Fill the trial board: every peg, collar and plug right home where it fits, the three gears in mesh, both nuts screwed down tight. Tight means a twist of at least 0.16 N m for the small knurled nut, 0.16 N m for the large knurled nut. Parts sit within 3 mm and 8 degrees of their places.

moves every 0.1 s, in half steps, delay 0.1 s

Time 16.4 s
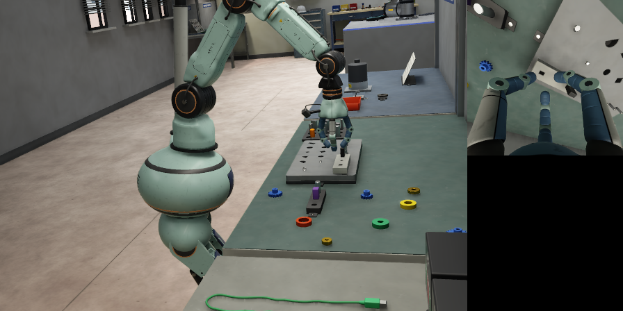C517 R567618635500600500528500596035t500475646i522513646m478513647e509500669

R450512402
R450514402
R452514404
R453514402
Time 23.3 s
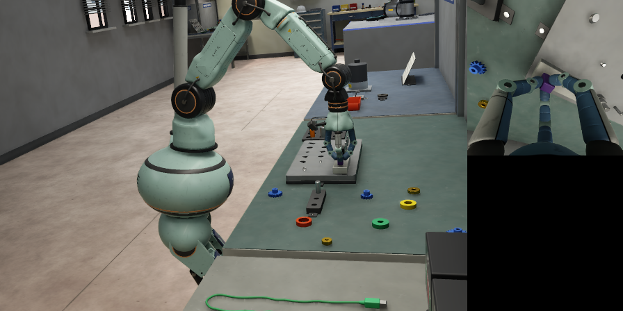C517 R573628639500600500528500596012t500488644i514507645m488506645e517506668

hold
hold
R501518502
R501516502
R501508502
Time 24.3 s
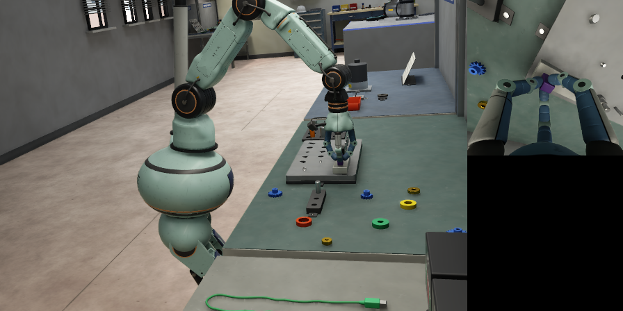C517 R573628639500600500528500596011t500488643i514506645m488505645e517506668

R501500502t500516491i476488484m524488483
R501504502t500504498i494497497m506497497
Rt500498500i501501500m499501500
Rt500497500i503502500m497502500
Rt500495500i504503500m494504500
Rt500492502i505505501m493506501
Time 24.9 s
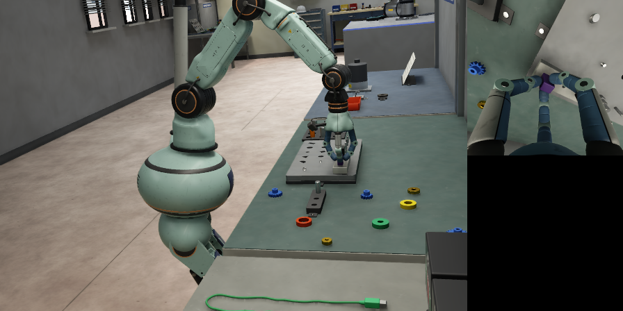C517 R573628639500600500528500596019t500484644i518508645m484507645e517506668

Rt500492502
Rt500495502i502503501
R499496498
R500488500t500499501
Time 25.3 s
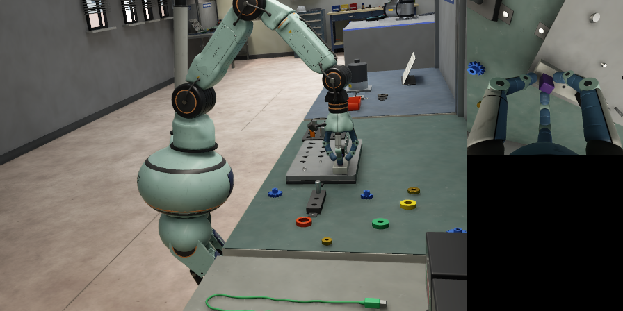C517 R573628639500600500528500596032t500476646i521512646m479511646e517506668

R498474501m500501501
R499462506t500502499i498499499m502499499
R499454516t500507498i491495497m509495497
R500458536t500503499i497499499m503498499
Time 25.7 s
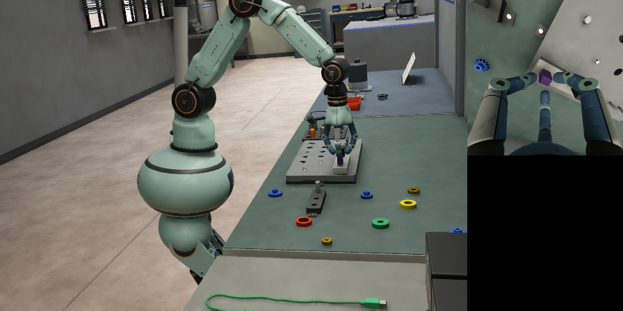C517 R573619642500600500528500596023t500480645i517509645m483509645e513503671

R497474562500498500500t500506498i493496497m507496497
R496490584500496500500t500496501i504503502m496503502
R497498598500496500500m495503502
R495504602501496502500t500495502
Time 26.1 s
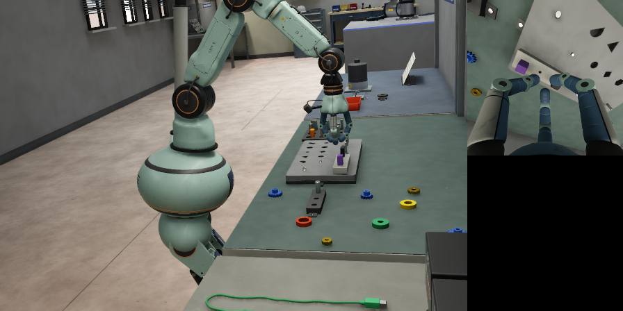C517 R573617661500600499525501597028t500477646i519511646m481511646e509499678

R495508605501496502500
R496508606500496500500
R496506606502496499500
R496506606503494500500
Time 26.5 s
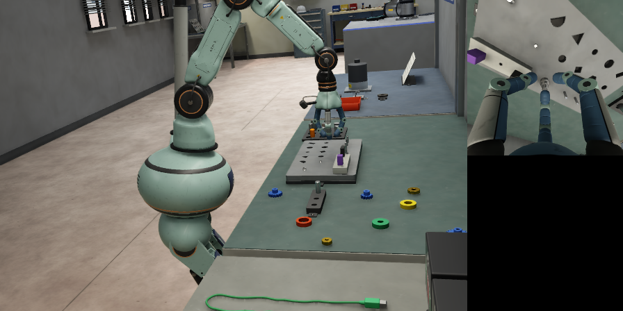C517 R572619684500600499522501597031t500476647i520512646m480512646e508497687

R496506606
R497506605501496502500
R497506605500496500500
R496508604502496499500
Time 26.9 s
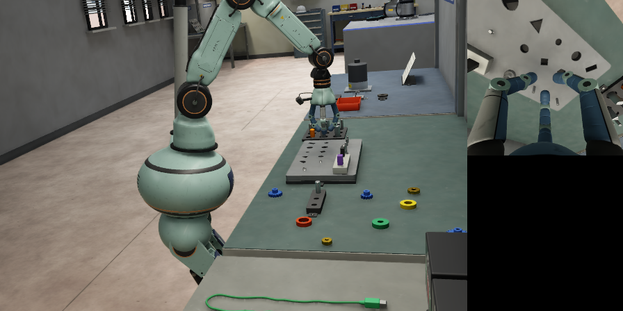C517 R571620708500600499519501598031t500476647i520512646m480512646e508498695

R495506605503496500500
R495506605503496500500
R497508608502496499500
R499508607500494500500
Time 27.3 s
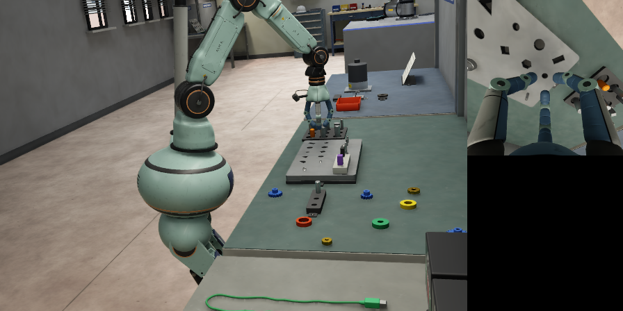C517 R570621731500600499516501599031t500476647i520512646m480512646e510500704

R496506606
R495506605503496500500
R496508604502496499500
R497512595502496499500
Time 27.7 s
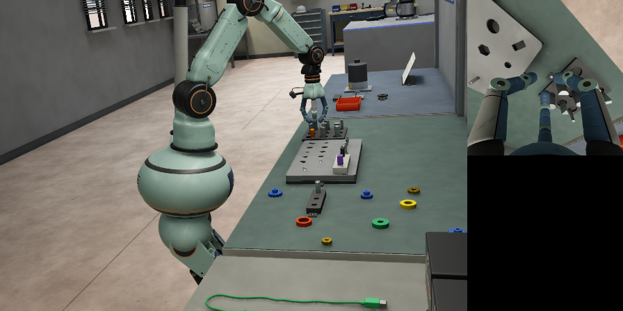C517 R570623751500600499513501599031t500476647i520512646m480512646e513505715

R498520582503496500500
R499526558
R498530534500498500500
R498526514
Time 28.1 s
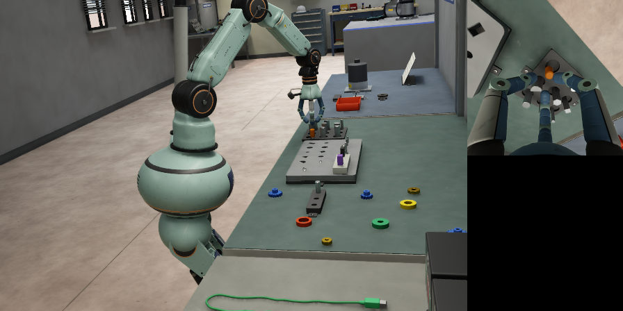C517 R569629765500600499511501599031t500476647i520512646m480512646e516511723

R499516506
R500506500
hold
hold
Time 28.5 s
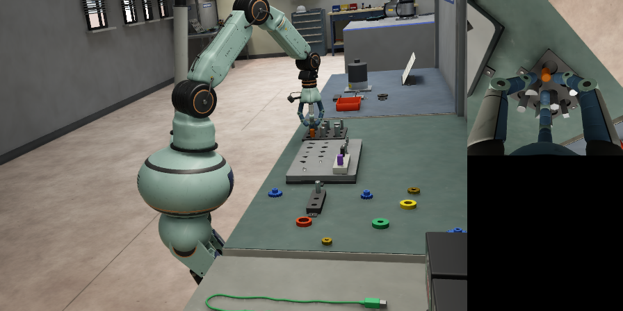C517 R569630765500600500511500599031t500476647i520512646m480512646e517512723

hold
R500504500
R501510502
R500518503
R498524501t500505500i496497500m504498500
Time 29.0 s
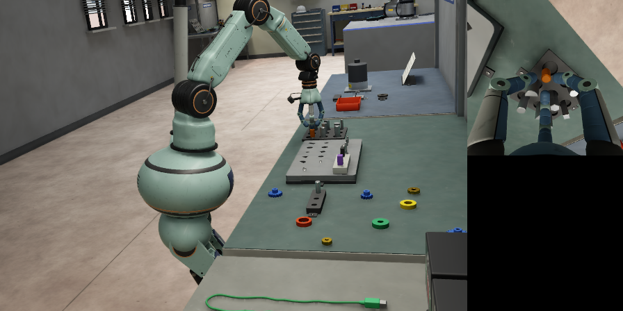C517 R569632766500600500511500599031t500476647i520512646m480512646e518513724

R498526501
R500522500t500505500
R500514500t500505500i496498500m504498500
R500506500t500505500i496498500m504498500
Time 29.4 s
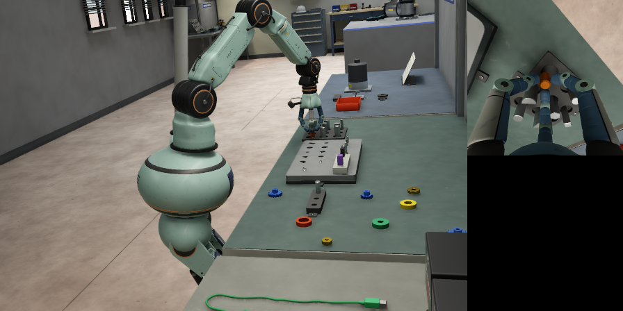C517 R569637766500600500511501599021t500482647i516509646m483510646e519515725

R500502500t500505500i496498500m504498500
Rt500501500i498499500m499500500
Rt500506497i493496496m507496496
Rt500511494i485491491m515491491
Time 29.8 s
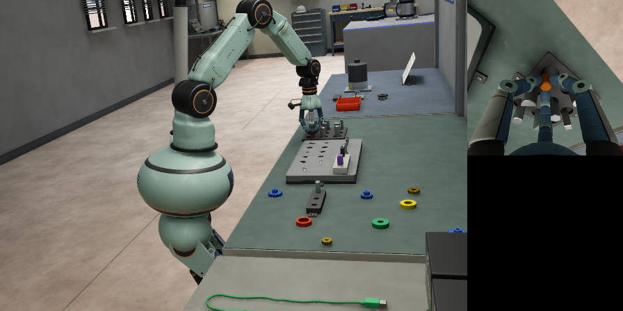C517 R569637766500600500511500599016t500485647i514508647m485509647e520516725

hold
R500498500i487492493
R500494500m513492493
R500480500i487492492m514492492
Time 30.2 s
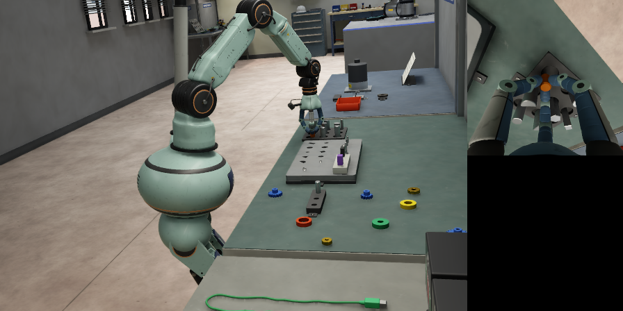C517 R569637766500600500511500599013t500486646i513507646m486508646e519515725

R502468499t500511494
R500456493500502500500i486492491
R501446484500504500500i485492491
R502454460500506500500m515491491
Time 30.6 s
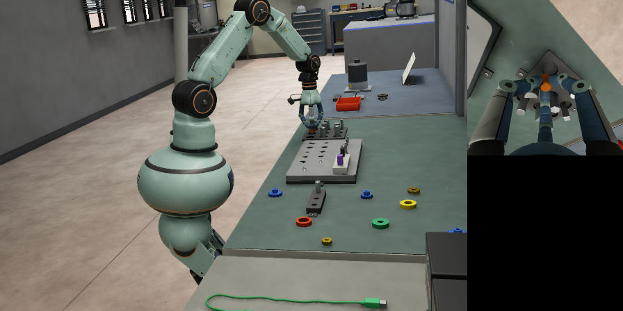C517 R569629765500600500512500599013t500486646i512507646m486508646e516510722

R505464438500510500500t500512494
R507476417500514500500
R507484404500518500500i485491491m516491491
R506490400500518500500i484491491m516490491
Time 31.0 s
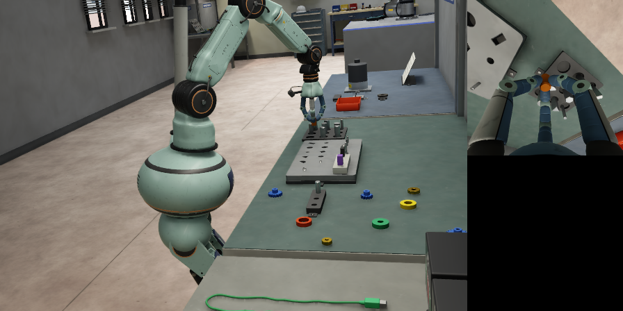C517 R570622750500600500520500598013t500486646i512507646m486508646e512504712

R507490394498518501500t500513493i483490490m517490490
R507490394498518501500t500514493i483490489m518489489
R507490397500518500500t500514492i482490488
R507490397500518500500
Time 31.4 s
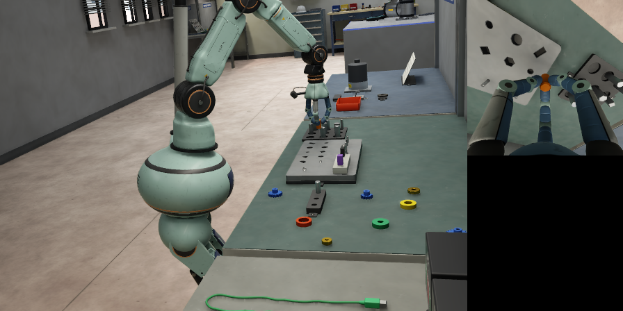C517 R571620727500600501534499594013t500486646i512507646m486508646e510500702

R507492397498518501500i482490489m519489489
R507492397497518500500
R507490397497518500500
R507488397498518501500
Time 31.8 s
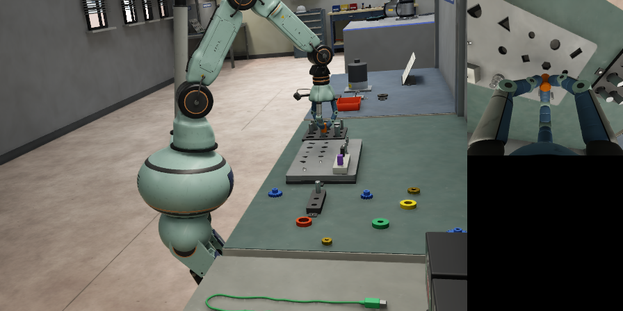C517 R573618704500600500546499589013t500486646i512507646m487508646e508497693

R508490396498520501500
R508492396499520498500
R507492397499518498500
R507490397498518501500
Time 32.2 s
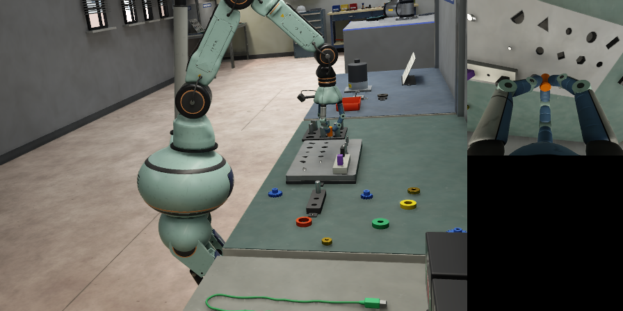C517 R574616681500600501559499581013t500486646i512507646m487508646e507497685

R508492398498518501500
R509496403498516501500
R506502412497514500500
R505518434499512498500
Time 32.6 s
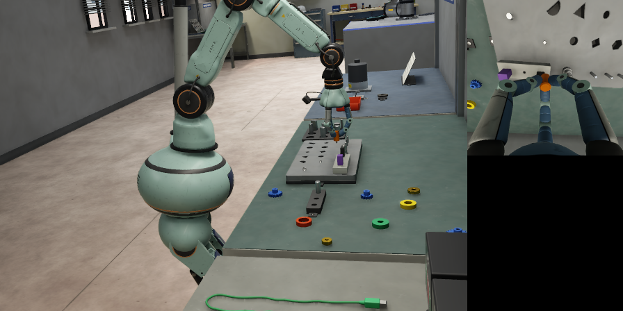C517 R575614659499600501568500573013t500486646i512507646m487508646e510499678

R503532458499508498500
R501538479498504501500
R501536492
R499522498
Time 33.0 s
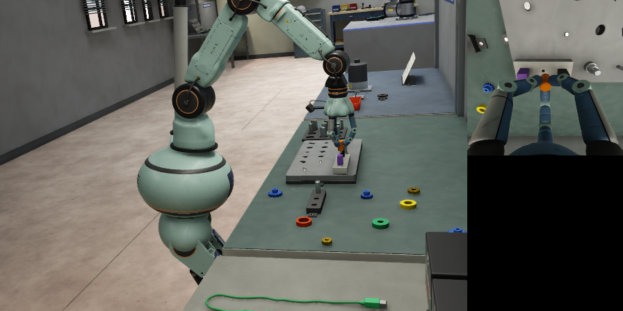C517 R576622650499600500572500569013t500486646i512507646m487508646e514503674

R500510500
hold
hold
R498500501
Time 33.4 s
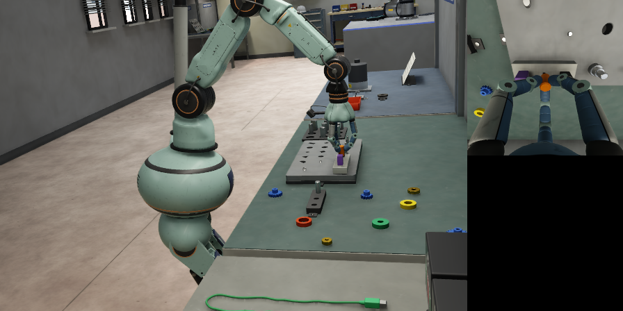C517 R576623650500600500572500569013t500486646i512507646m487508646e515503674

hold
R500500500
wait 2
R499504498
R498508494
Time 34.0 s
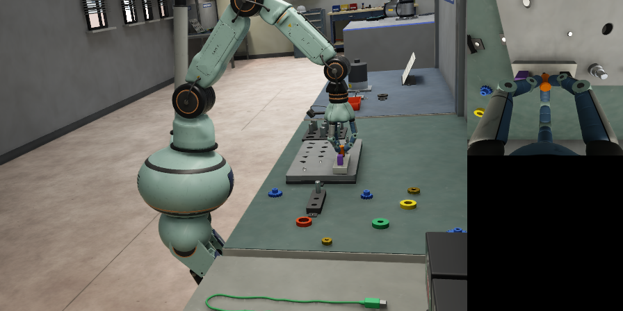C517 R576624650500600500572500569013t500486646i512507646m487508646e515504674

R499510496
R499508498
R500508500
R500506500
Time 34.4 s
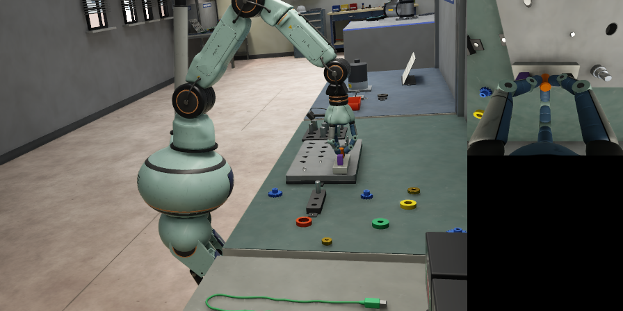C517 R576625650500600500572500569013t500486646i512507646m487508646e516504673

hold
R500504500
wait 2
R500506500t500521488i473485481m528484479
R500512500t500527482i467481472m534480470
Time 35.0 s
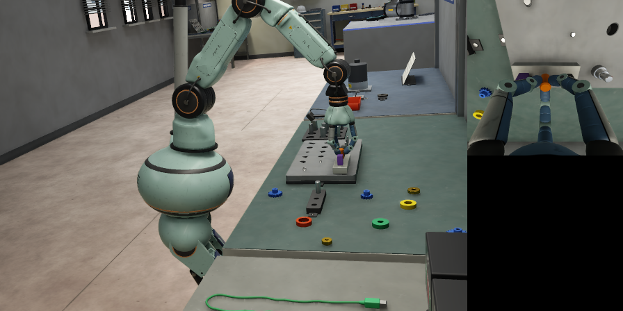C517 R576626650500600500572500569013t500487645i512507645m487508646e516504673

R500516500i467481471
R500518500
R500518500
R500522500
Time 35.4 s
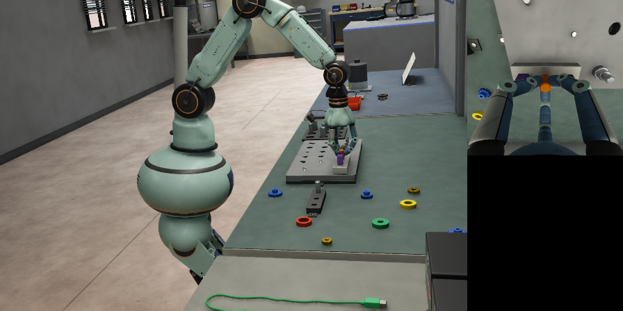C517 R576627650500600500572500569011t500487645i512507645m487508645e517505673

R500526500
R498526501
hold
hold
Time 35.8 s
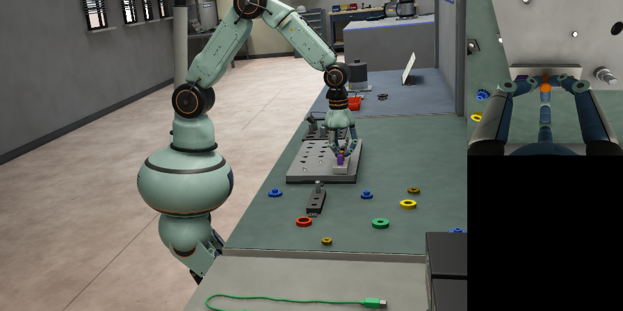C517 R576628650500600500572500569011t500487645i512507645m487508645e517505673

R500510500
R500504500
R500500500
R500498500
